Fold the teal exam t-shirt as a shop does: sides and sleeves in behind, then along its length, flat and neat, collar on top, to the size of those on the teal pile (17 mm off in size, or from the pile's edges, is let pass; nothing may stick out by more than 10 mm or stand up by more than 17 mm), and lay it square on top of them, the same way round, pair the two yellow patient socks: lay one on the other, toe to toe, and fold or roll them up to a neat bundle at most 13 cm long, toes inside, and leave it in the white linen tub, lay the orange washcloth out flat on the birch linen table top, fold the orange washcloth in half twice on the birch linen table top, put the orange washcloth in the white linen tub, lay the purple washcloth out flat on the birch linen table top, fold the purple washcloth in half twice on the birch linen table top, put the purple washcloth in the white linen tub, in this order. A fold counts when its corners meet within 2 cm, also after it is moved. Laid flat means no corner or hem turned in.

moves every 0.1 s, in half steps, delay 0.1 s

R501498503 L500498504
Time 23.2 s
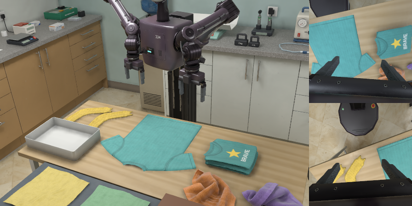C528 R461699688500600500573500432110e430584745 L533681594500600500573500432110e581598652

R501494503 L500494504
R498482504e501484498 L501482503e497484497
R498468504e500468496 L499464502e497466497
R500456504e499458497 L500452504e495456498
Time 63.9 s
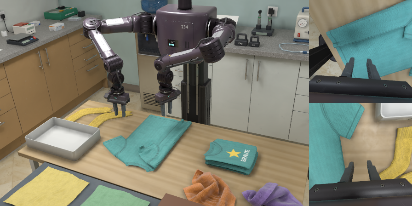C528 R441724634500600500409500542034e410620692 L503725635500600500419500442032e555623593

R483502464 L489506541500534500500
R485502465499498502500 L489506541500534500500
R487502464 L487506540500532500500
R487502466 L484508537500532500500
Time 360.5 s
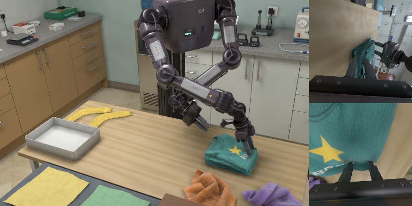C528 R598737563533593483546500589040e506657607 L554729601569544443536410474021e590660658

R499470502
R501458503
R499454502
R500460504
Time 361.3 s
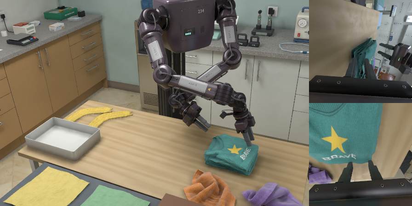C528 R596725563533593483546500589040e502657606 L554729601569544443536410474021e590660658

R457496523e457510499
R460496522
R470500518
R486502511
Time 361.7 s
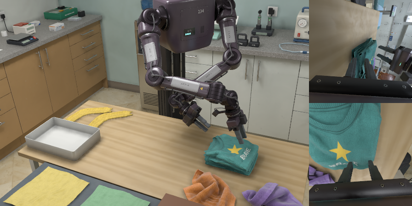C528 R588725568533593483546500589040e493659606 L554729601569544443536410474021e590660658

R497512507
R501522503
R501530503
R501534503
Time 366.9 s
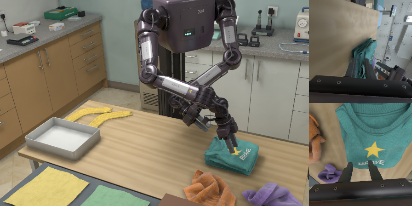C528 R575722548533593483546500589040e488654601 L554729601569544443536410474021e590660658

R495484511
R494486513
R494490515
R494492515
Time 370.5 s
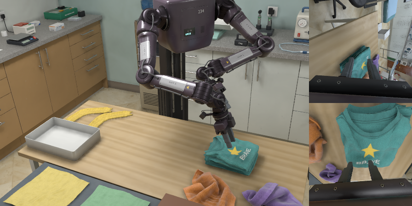C528 R572718552533593483546500589040e484655602 L578709609547564440539424449035e633650672

L506508466510538491500
L508510466515544491500
L514514469520548489500e526464500
L520518478525552487500e528456497
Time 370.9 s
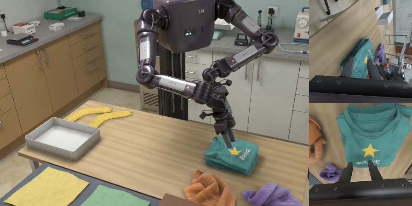C528 R572718552533593483546500589040e484655602 L579711601534567434518426435035e638645672

L528518490530552487500e529454499
L538518503535550489500e529454504
L547516516539546491500e527452508
L554510532541542492500e525452509
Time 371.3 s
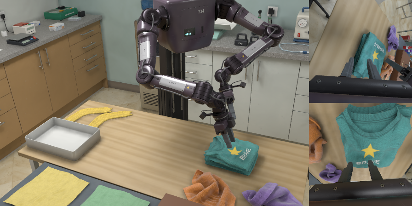C528 R572718552533593483546500589040e484655602 L585715598515579441482443420035e644634672

L559502545544538493500e523452508
L561494555545532496500e520456509
L558486558542526499500e516456507
L553480558539520502500
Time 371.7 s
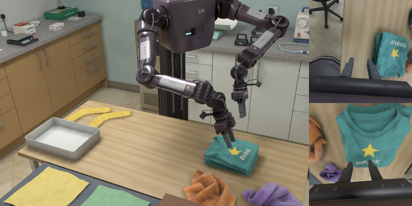C528 R573718552533593483546500589040e484654602 L598716607506594466455472415035e650624674

L546474555536514503500
L537472551531510503500
L528476541523506503500
L518482530516504503500
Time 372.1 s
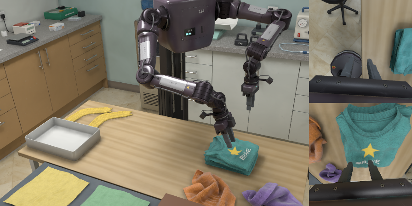C528 R573718552533593483546500589040e484655602 L609711619501600492445494417035e653617677

L509488519510502502500
L503494508
hold
hold
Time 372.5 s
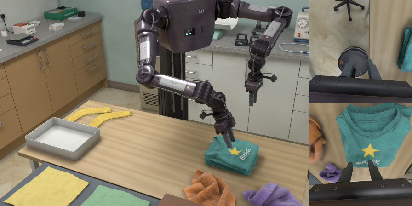C528 R573718552533593483546500589040e484655602 L612709623499600500443500417035e654615679

hold
hold
L496498500
hold
hold
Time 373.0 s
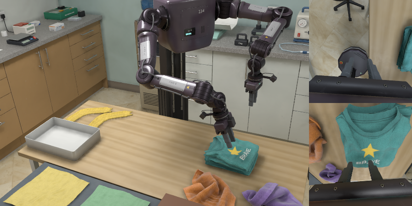C528 R573718552533593483546500589040e484655602 L612709623500600500444500417035e654615678

hold
R498498525500500500494
R497500547
R496502555
R498502554500500500494
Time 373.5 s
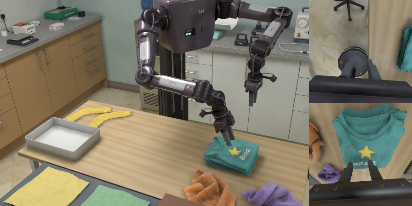C528 R572718557533593483546500589035e482656603 L612709623500600500444500417035e654615678

R498502549
R500504546501500498493
R500508544
R501510542
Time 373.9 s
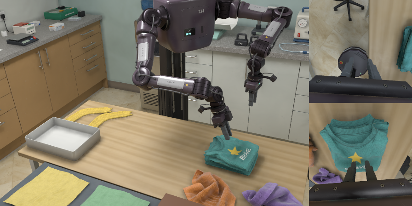C528 R572719568533593483546500589022e478659607 L612708623500600500444500417035e654615678

R500514539
R501520538
R503524534
R501524527
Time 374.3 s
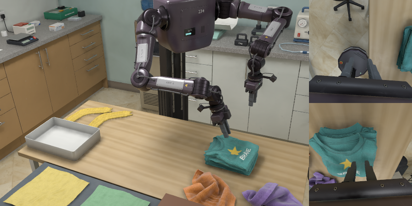C528 R573723576533593483546500589022e476662610 L612709623500600500444500417035e654615678

R499526517
R497526507
R497526503
R497526503
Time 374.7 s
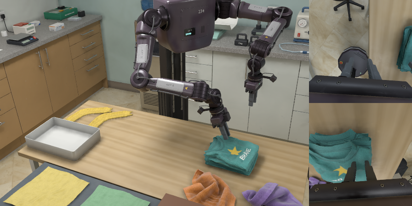C528 R573729580533593483546500589022e475664612 L612709623500600500444500417035e654615678

R497522503
R497518503
R495512502
R491508505
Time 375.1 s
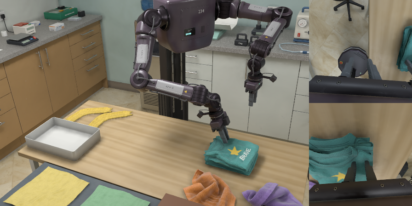C528 R573734580534593483546500589022e475664613 L612709623500600500444500417035e654615678

R489504506
R489504506
R491504505
R494506504
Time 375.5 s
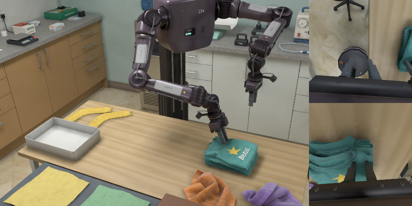C528 R571735581534593483546500589022e473664614 L612709623500600500444500417035e654615678

R497506503
hold
R499494502
R499484502
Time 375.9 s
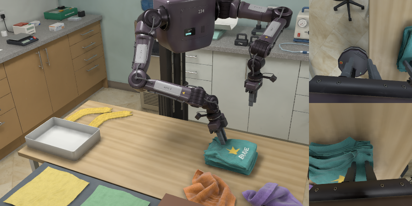C528 R571736581534593483546500589022e472664614 L612709623500600500444500417035e654615678

R497470501
R497460501
R497458501499502502500
R495462502501502503500
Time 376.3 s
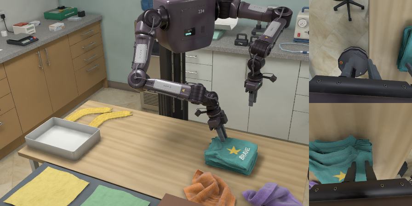C528 R571731581534593483546500589022e472664613 L612709623500600500444500417035e654615678

R487468501503504503500
R478470499504506506500e506492487
R467472496503506508500
R456474496503504508500
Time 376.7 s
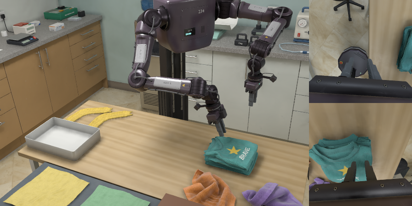C528 R568724581530594484549500587022e473663612 L612709623500600500444500417035e654615678

R447478496504504506500e481484489
R443478497504506506500e470470478
R441478496504506506500e465458470
R445482496504504506500e464456471
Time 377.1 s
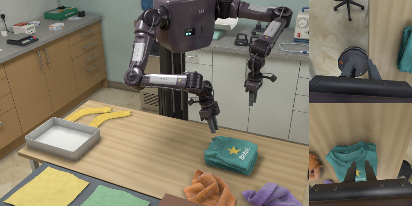C528 R557718580525596485552500585022e468659609 L612708623500600500444500417035e654615678

R466490498e479472482
hold
hold
hold
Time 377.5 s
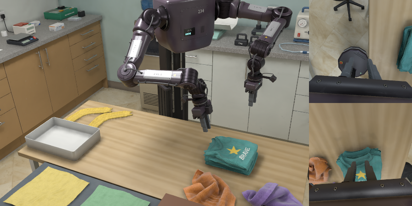C528 R549716579522597486554500584022e462653606 L612709623500600500444500417035e654615678

R499498502
hold
R497500501
R497500501
hold
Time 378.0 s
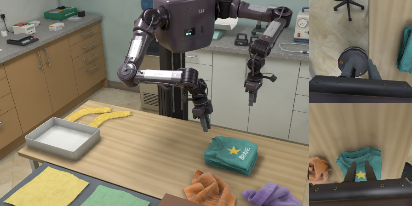C528 R550716579522597486554500584022e462653606 L612708623500600500444500417035e654615678

hold
B499499498
B496497491
B491493481
B486489471
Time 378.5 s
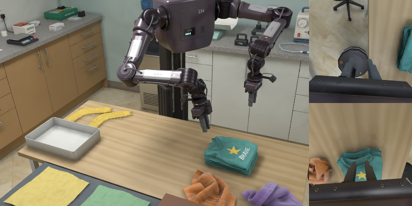C528 R548716579522597486555500584022e460653607 L611709622499600500443500418035e653615677

B481486462
B477483454
B474480447
B471478440
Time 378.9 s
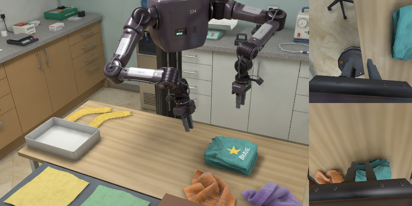C528 R525716582520597484564500577022e441653619 L592709618499600500434499425035e641615668

B467477433
B465475428
B463474425
B462473423
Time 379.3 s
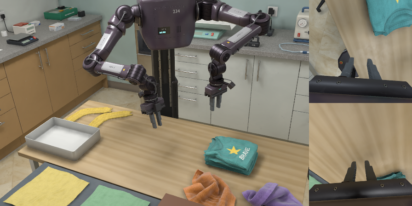C528 R486716594516597480578500563022e412653647 L559709615499600500420500440035e617615655

B461473421
R501498503 B461473421
B461473422
B463474425
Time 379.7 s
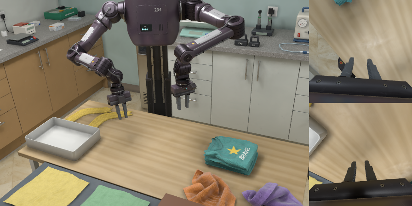C528 R443716618511597477591500542022e384653687 L519708621500600500408500461035e585615645

B465475428
B467476433
L504500502500500500500 B470478440
B474481446
